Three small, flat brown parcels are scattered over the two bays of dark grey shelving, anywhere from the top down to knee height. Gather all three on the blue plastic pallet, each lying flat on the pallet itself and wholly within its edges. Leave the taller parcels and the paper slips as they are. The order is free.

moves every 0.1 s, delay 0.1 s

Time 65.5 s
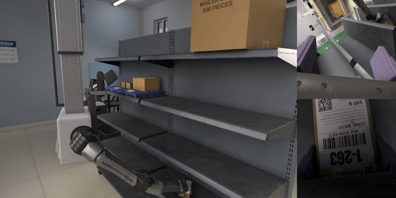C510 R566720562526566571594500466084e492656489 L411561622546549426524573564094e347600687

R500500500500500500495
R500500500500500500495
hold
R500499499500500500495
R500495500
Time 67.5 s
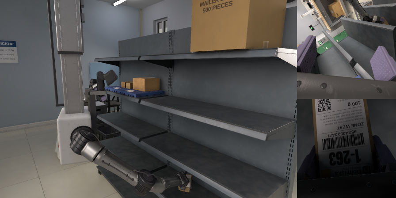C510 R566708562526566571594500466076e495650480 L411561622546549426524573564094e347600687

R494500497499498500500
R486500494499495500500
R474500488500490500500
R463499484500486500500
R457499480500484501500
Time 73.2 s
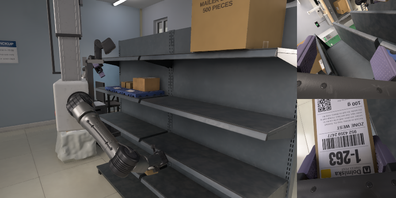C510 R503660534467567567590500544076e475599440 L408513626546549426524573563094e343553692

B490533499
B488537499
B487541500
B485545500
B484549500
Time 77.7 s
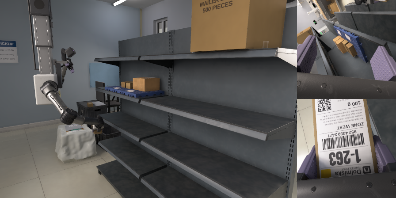C510 R375660708468567567590500543076e347599614 L281513800546549425525573563094e218553867

hold
R499493501
R497484502
R494471504
R492461505500501500500
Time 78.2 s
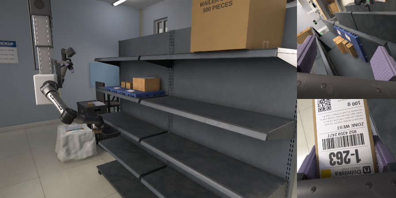C510 R374656708468567567590500543076e347597613 L281513800546549425525573563094e218553867

R490454507500502500500
R490451507500502501500
R490449507501503501500
R490449508501503500500
R489450507500504500500
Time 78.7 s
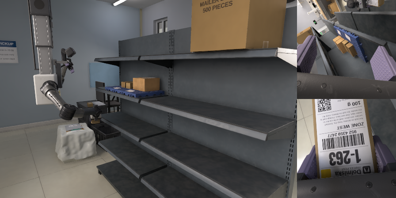C510 R369631712471567568592500539076e348587607 L281513800546549425525573563094e218553867

R490450507500505501500
R490450508501505501500e506480497
R490451508501505500500
R491450508500506500500
R492450509500506500500
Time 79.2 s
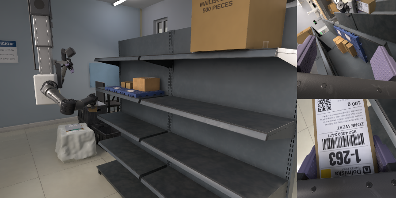C510 R363604716477567571595500531076e351577604 L281513800546549425525573563094e218553867

R495449510500507500500
R497449511501507500500
R500450513501508500500
R503451515500510501500e518478517
R508451517500511500500e519474520
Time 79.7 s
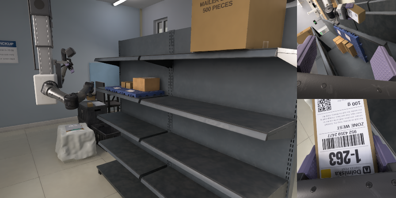C510 R361576721487567573598500517076e358567609 L281513800546549425525573563094e218553867

R513453518500512500500
R518456520501514500500
R523460522501516500500
R530465523500517500500
R535470524500517500500
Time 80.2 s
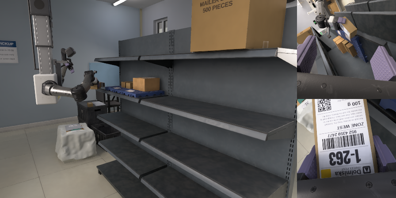C510 R369551732506567574600500492076e368554623 L281513800546549425525573563094e217553867

R539477525501518500500
R541483525501518499500
R544489524500518499500
R546493524500518500500e508488531
R548498523500518500500e506488529
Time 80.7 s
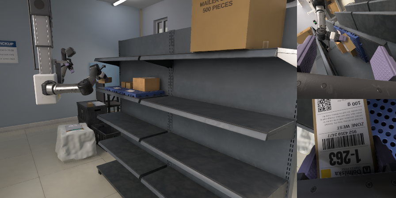C510 R390539745530567568591500460076e375545641 L281513800546549425525573563094e217552867

R548501522500517499500e505491530
R548504522500517499500e505496533
R548506521500517499500
R545509519500516499500
R539511516500514499500
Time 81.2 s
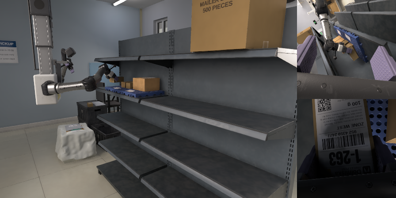C510 R416540758550567555573500432076e378540659 L281513800546549426525573563094e218553867

R529514511500511500500
R520517507500508500500
R511515503500505499500
R504510501
R501505500
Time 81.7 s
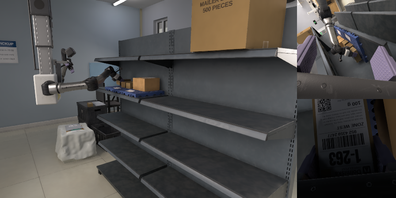C510 R430547764560567544559500419076e378542670 L281513800546549426525573563094e218553867

hold
hold
hold
R500502499
R500503499
R500504500
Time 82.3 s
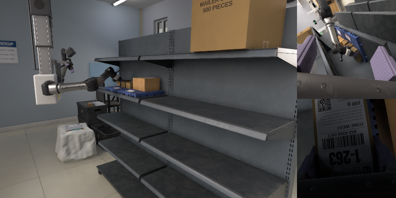C510 R430548764560567544559500419076e379543669 L281513800546549425525573563094e218553867

R500504500
R500504500
R500504500
R500504500
R500503500
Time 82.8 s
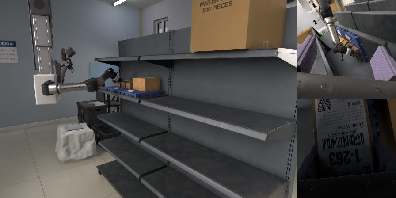C510 R430550763560567544559500419076e379544669 L281513800546549425525573563094e218553867

R500504500
R500506500
R500500500500500500500
hold
hold
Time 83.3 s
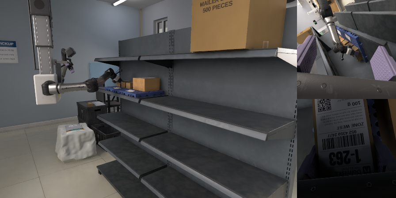C510 R430551763561566544559500419076e379544668 L281513800546549426525573563094e218553867

hold
hold
hold
R499500500500500501510
hold
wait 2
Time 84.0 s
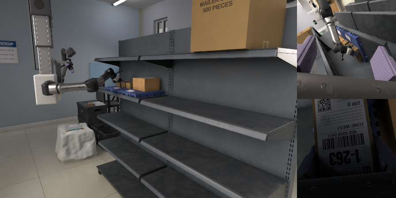C510 R430551763560566544559500419083e379544669 L281513800546549425525573563094e218553867

R499499499
R495495496
R488489491
R478481483
R469477475499499500500
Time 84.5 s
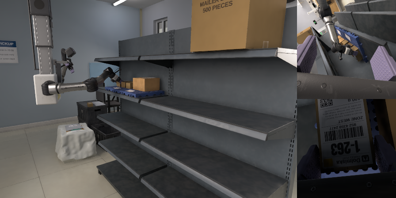C510 R426547761560566544559500419086e379543666 L281513800546549426525573563094e218553867

R463481470499498500500
R461488467500496500500
R459494465500495501500
R459497464500495501500
R460498464500495500500
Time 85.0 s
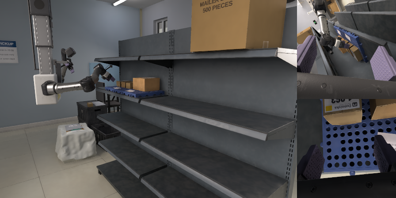C510 R405540743558566548564500423086e376541648 L281513800546549425525573563094e218553867

R460499464499495501500e488500460
R460500463499494501500e485499460
R462500465500495501500e484500462
R470500472500496501500e486501470
R479500481500497500500e489499480
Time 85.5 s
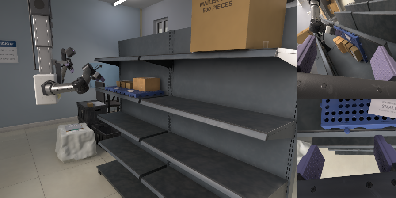C510 R384539724553566553571500429086e369541627 L281513800546549425525573563094e218553867

R489500490
hold
hold
hold
hold
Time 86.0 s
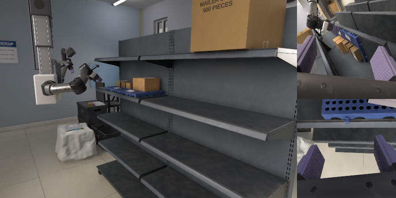C510 R380539720552566554572500431086e366541621 L281513800546549425525573563094e218553867

hold
hold
hold
hold
hold
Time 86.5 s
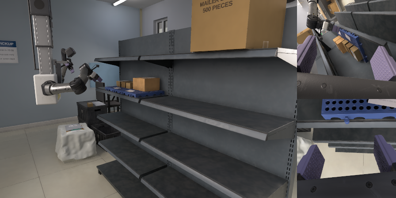C510 R380539720552566554572500431086e366541621 L281513800546549425525573563094e218553867

hold
hold
hold
hold
hold
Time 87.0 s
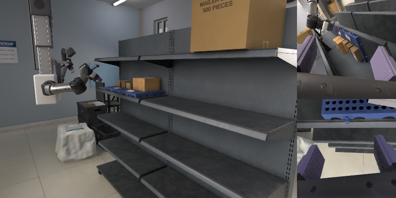C510 R380539720552566554572500431086e366541621 L281513800546549425525573563094e218553867

done
